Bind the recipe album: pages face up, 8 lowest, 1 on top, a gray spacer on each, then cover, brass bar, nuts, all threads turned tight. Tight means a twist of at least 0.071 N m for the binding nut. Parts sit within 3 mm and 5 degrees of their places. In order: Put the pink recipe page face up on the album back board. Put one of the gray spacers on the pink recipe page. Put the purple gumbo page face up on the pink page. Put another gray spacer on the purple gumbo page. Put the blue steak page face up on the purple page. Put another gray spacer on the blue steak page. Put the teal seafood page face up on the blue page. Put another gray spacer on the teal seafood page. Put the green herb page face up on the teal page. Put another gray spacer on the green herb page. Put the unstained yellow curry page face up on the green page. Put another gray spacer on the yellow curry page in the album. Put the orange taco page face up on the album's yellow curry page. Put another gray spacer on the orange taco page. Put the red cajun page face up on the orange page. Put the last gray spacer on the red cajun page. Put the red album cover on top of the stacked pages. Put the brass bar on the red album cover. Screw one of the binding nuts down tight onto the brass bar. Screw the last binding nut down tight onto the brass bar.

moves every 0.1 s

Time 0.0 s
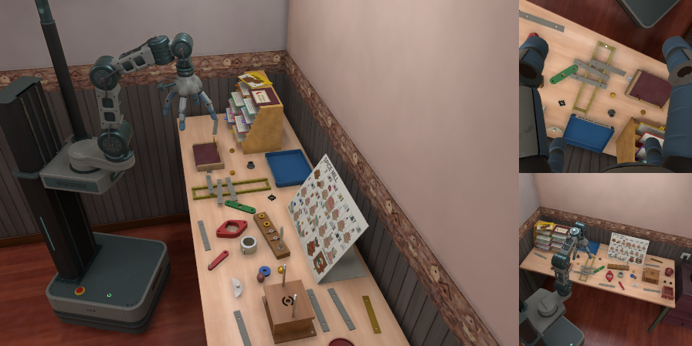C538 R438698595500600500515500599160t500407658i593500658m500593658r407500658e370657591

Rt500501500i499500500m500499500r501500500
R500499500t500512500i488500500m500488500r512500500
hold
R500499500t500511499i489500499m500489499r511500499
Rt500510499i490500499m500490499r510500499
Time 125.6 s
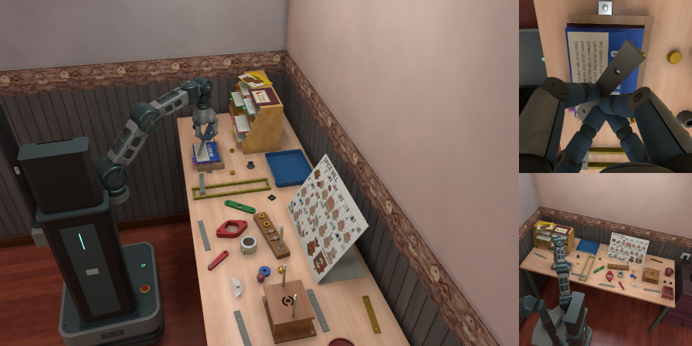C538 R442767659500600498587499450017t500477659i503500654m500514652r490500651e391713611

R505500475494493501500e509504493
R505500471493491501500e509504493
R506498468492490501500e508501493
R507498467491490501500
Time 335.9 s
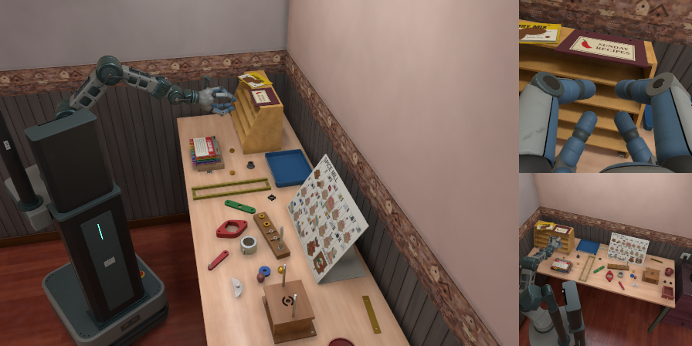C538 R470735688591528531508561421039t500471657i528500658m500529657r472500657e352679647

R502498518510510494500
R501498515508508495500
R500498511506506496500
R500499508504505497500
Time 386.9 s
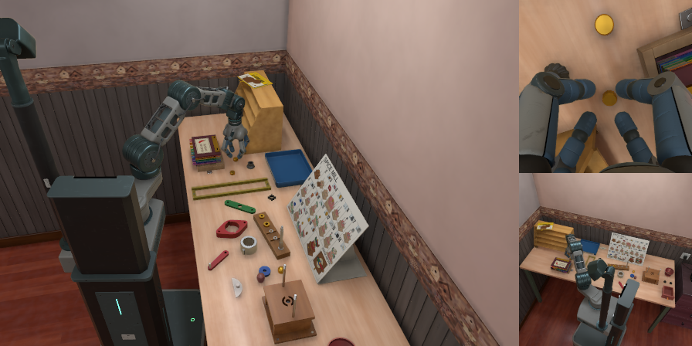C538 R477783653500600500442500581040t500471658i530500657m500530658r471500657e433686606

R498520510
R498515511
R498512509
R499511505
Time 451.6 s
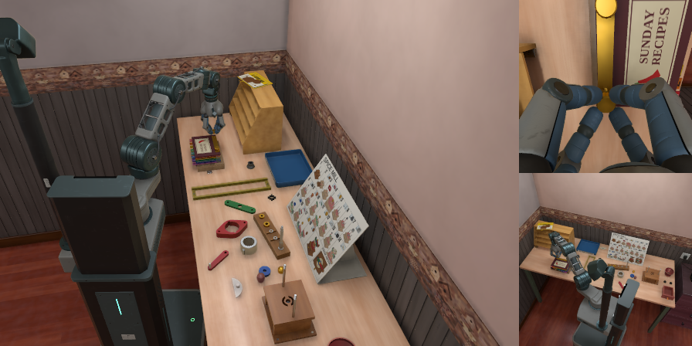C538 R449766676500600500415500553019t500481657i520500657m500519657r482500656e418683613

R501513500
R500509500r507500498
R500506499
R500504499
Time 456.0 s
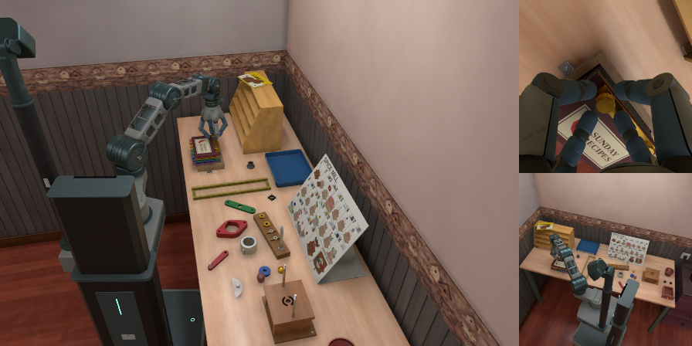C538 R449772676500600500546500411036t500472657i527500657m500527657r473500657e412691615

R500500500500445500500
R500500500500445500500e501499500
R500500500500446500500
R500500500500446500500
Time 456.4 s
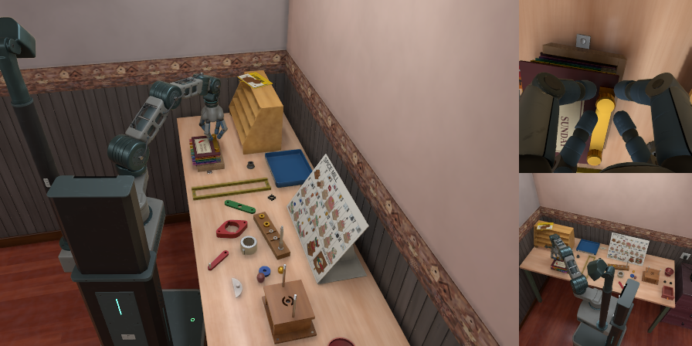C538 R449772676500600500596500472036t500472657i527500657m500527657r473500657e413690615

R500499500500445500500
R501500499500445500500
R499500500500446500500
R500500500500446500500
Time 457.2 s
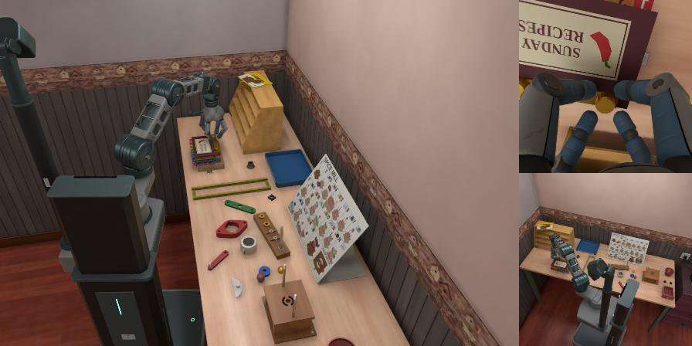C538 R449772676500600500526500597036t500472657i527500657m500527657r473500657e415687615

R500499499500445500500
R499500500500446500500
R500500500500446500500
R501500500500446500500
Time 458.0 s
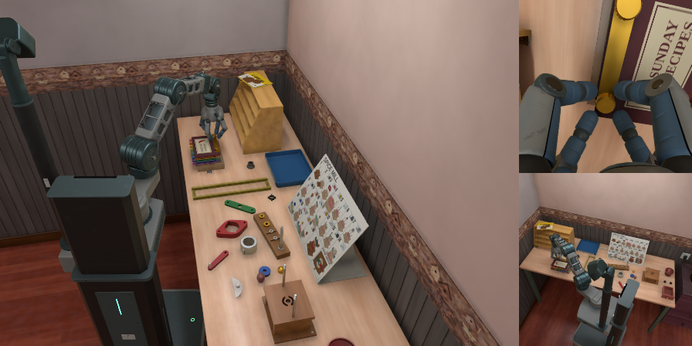C538 R449772676500600500404500529028t500477657i525500657m500524657r475500658e418685614

R500500500500476500500t500505500m500496500r505500500
R499500500500489500500t500503500i495500500m500496500r505500500
Rt500499500i495500500m500501500r505500500
R500500500t500501499i499500499m500498499r502500499
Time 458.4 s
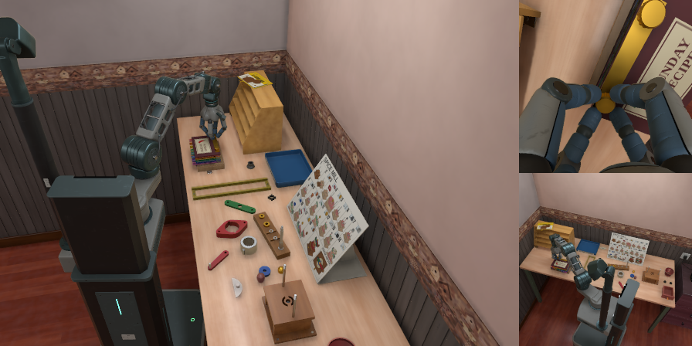C538 R449772676500600500401500514022t500480658i520500658m500521658r480500658e419685614

Rt500504498i496500497m500494497r505500497
R500500500500502500500t500508496i492500495m500489495r509500495
R500500500500509500500t500507497
R500500500500518500500
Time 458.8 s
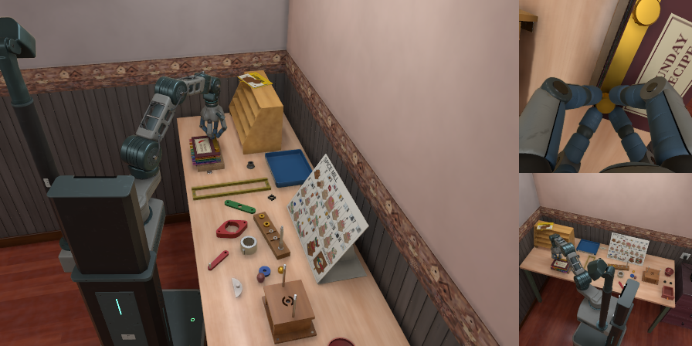C538 R449772676500600500403500523019t500481657i519500656m500519657r481500656e419685614

R500500500500533500500
R500500500500547500500
R500500500500553500500
R500500500500554500500
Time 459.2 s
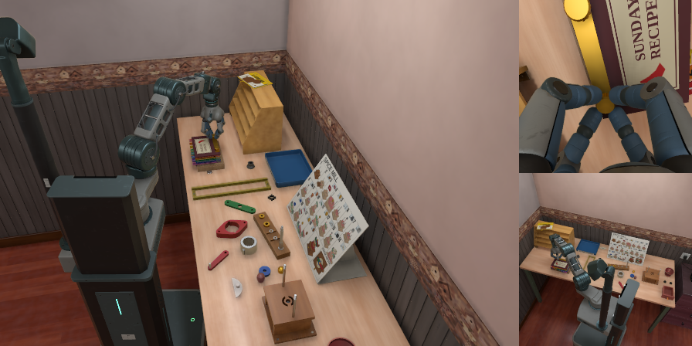C538 R449772676500600500438500578019t500481657i519500656m500519657r481500656e417685614

R500500500500555500500
R500500500500555500500
R500500499500555500500
R500500500500555500500
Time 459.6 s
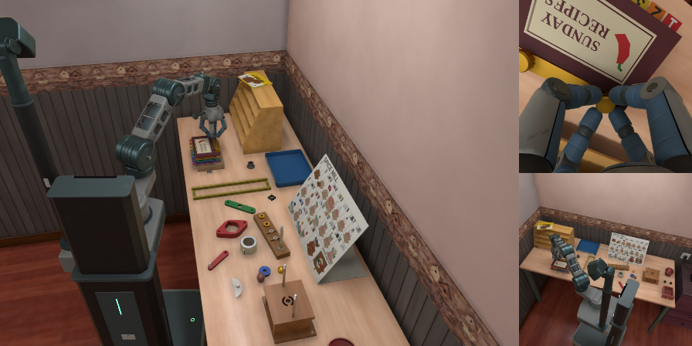C538 R449772676500600500513500599019t500481657i519500656m500519657r481500656e416686615

R500500500500555500500
R500500500500554500500
R500500500500554500500e494506500
R500500500500555500500
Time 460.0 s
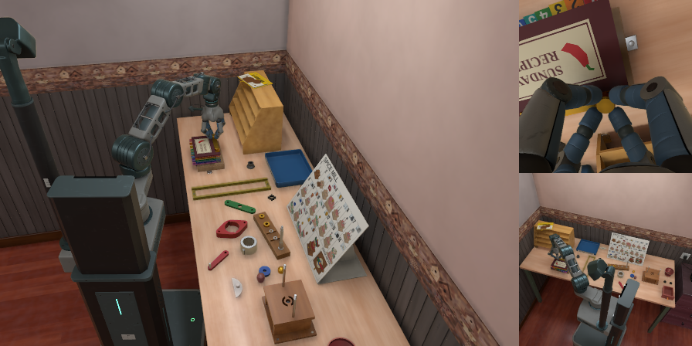C538 R449772676500600500580500560019t500481657i519500656m500519657r481500656e414688615

R500500500500555500500
R500500500500555500500
R500500500501555500500i494500498
R500500500500555500500
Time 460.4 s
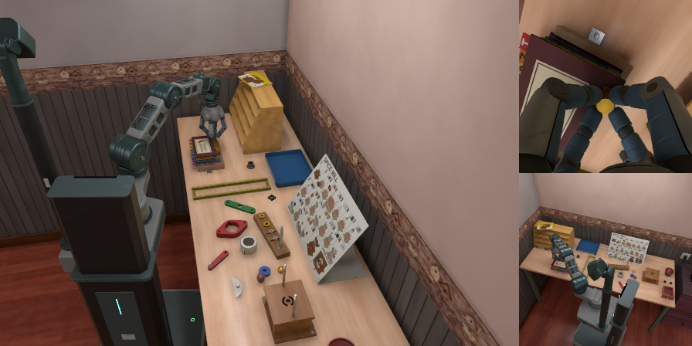C538 R449772676500600500599500484019t500481657i519500656m500519657r481500656e413690615

R500500500500555500500
R500500500500554500500
R500500500500554499500
R500500500500555500500
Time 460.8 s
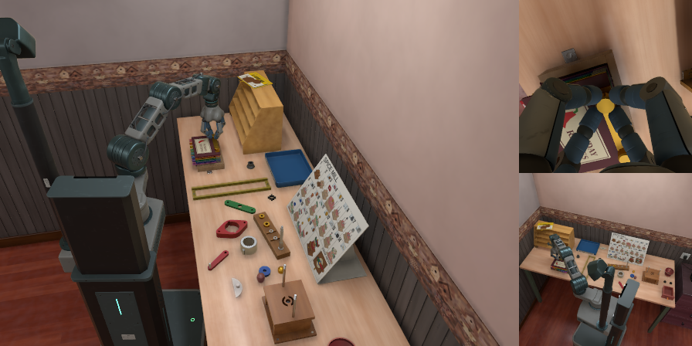C538 R449772676500600500557500418019t500481657i519500656m500519657r481500656e412691616

R500500500500555500500
R500500500500553500500t500505498i495500498m500493497r505500498e496507500
R500500500500544500500t500502499i498500499m500498499r502500499
R500500500500532500500t500499500i501500500m500501500r499500500
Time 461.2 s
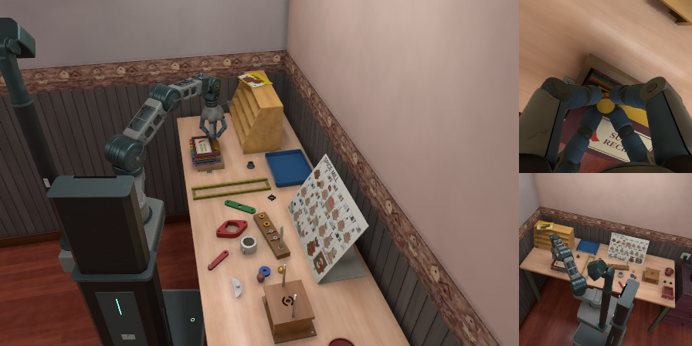C538 R449772676500600500491500400020t500481657i520500656m500519657r481500656e411693616

R500500500500517500500t500497500i503500500m500503500r497500500
Rt500495500i505500500m500505500r495500500
Rt500493500i507500500m500507500r493500500
Ri505500501r495500501
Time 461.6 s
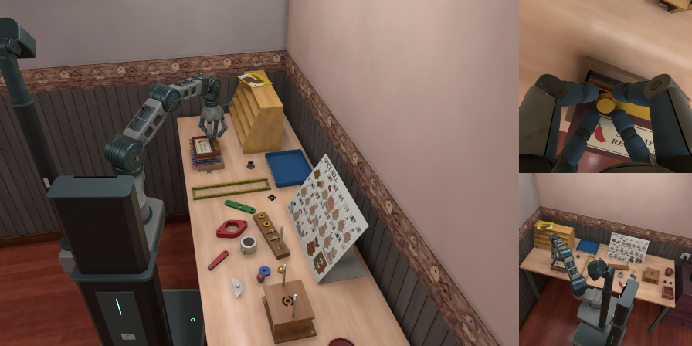C538 R449772676500600500482500402031t500475657i525500656m500525657r475500657e411693616

hold
R500500500500496500500
R500500499500488500500r499500500
R500500499500475500500
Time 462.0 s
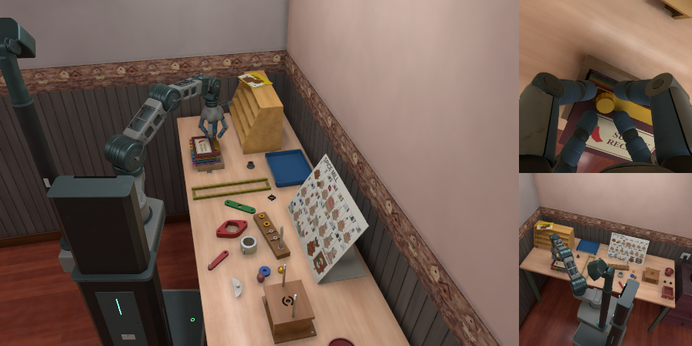C538 R449772676500600500494500400036t500473657i527500657m500527657r473500657e411693616

R500500500500459500500
R500500500500450500500
R500499500500447500500
R500499500500446500500
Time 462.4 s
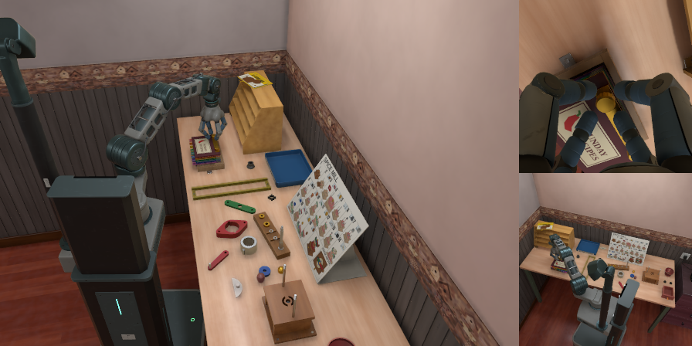C538 R449772676500600500561500421036t500473657i527500657m500527657r473500657e412691615

R500500500500445500500
R501500500500445500500
R500500500500446500500
R500500500500446500500e500500500
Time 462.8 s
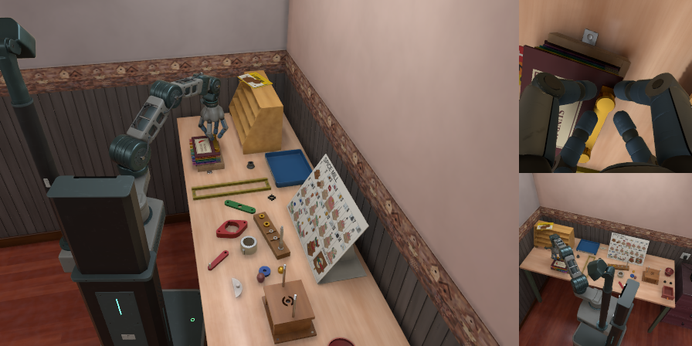C538 R449772676500600500599500489036t500473657i527500657m500527657r473500657e413689615

R500500500500446500500
R500500500500446500500
R500500500500446500500
R500500500500446500500
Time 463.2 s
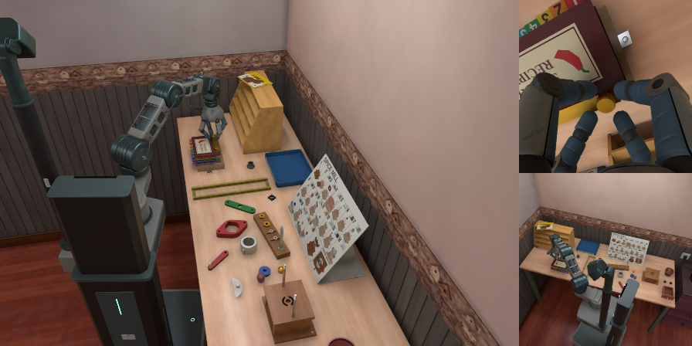C538 R449772676500600500578500563036t500473657i527500657m500527657r473500657e414688615

R500499500500446500500
R500500500500446500500
R500500500500446500500
R500500500499446499500
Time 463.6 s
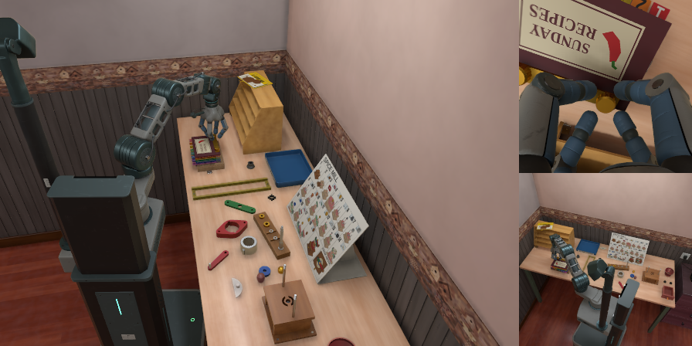C538 R449772676500600500510500600036t500473657i527500657m500527657r473500657e416687615

R500500500499445499500
R500500500500445500500
R500500500500446500500
R500500500500446500500
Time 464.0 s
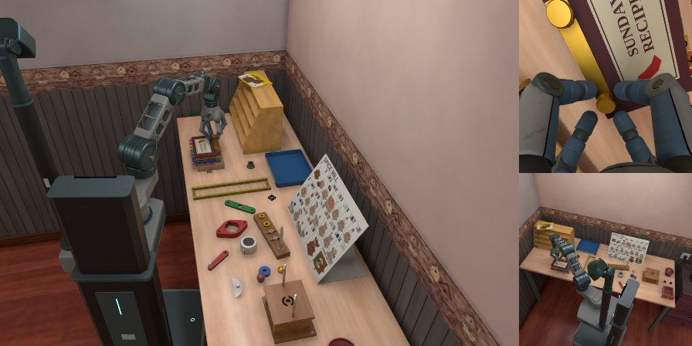C538 R449772676500600500435500576036t500473657i527500657m500527657r473500657e417685614

R500500500500446500500
R500500500500452500500t500510500i495500500m500490500r509500500
R500499500500462500500
R499499500500476500500t500504500i495500500m500496500r505500500
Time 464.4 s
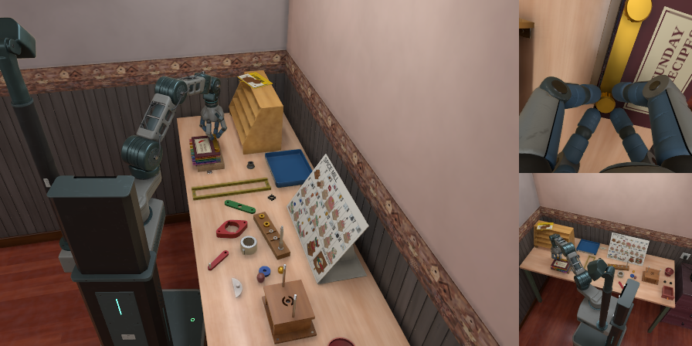C538 R449772676500600500403500523021t500480657i523500657m500521657r479500657e419684614

R500500499500490500500t500499500i495500500m500496500r504500500
Ri495500500m500500499r501500500
R500500500t500504499i497500498m500495498r505500498
Rt500507498i494500496m500491496r509500496
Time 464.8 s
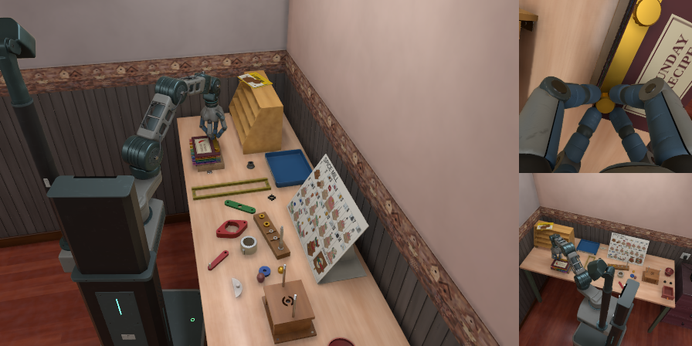C538 R449772676500600500402500519021t500480657i520500657m500520657r480500657e419684614

Rt500507498i493500496m500490496r510500496
R500500500499501500500t500504498i494500497m500492496r507500496
R500500500500508500500i495500498m500493497r507500497e495503502
R500501500500518500500t500504498
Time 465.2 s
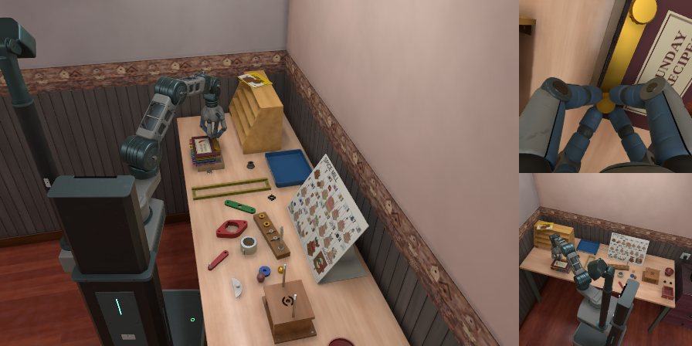C538 R449772676500600500404500527019t500481657i519500656m500519657r481500657e419685614

R500500500500533500500
R500500500500546500500
R500500500500552500500t500505498i493500497m500491496r508500496
R500500500500554500500t500506498m500490496r509500496
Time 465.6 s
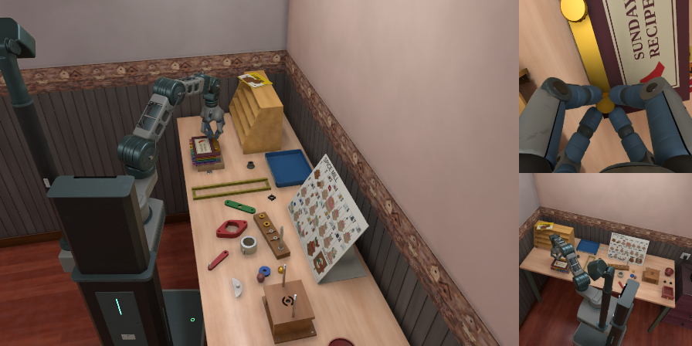C538 R449772676500600500440500580019t500481657i519500656m500519657r481500657e417686614

R500500500500554500500
R500500500500554500500
R500501500500554500500t500506497m500490495
R500501500500554500500
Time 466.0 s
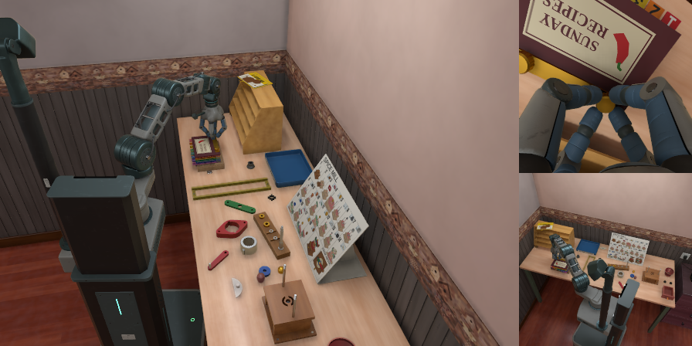C538 R449772676500600500515500599018t500481657i519500656m500519657r481500657e416687615

R500500500500554500500
R500500500500554500500
R500500500501554500500
R500500500501554500500
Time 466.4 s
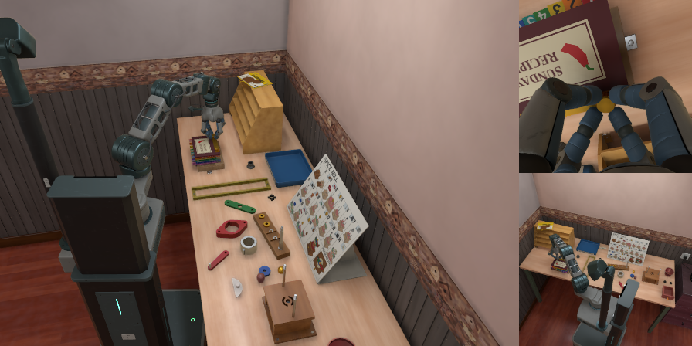C538 R449772676500600500581500559018t500481657i519500656m500519657r481500657e414688615

R500500500500554500500
R500501500500554500500
R500500500500554500500
R500500500501554500500e496506501
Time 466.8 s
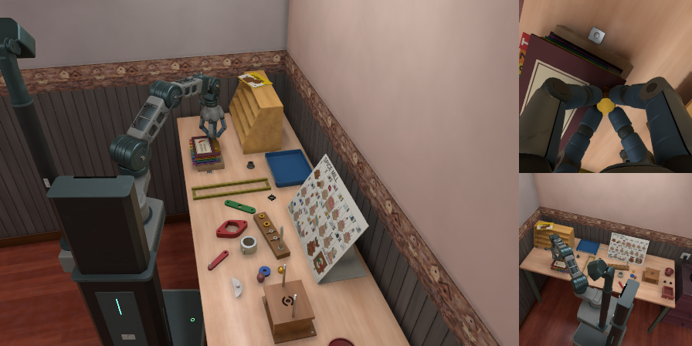C538 R449772676500600500599500484018t500481657i519500656m500519657r482500657e413689615

R500500500501554500500
R500500500500554500500
R500500500500554500500
R501500500500554500500
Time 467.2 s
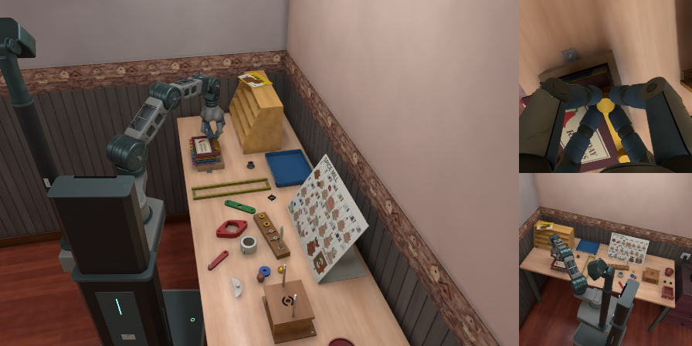C538 R449772676500600500558500418018t500481657i519500656m500519657r482500657e412691616

R500500500500554500500
R500501500500552500500t500504498i495500498m501492497r506500497
R500500500500543500500t500501499i498500499m500497499r502500499
R500500500500532500500t500499500i501500500m500501500r499500500
